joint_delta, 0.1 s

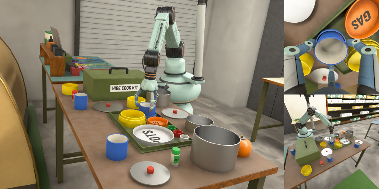R joints -46 44 86 -8 45 29, 374 417 65, -1 1 -100, 92 39 0, 88, tips 0 -54 147, 45 24 147, -45 25 147. Torso joints 275. Base. Camera 965 1519 490, -43 -86 -28, -90 42 9

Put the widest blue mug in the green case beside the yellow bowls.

R500488503501509499525t500485500i514509500m487509500
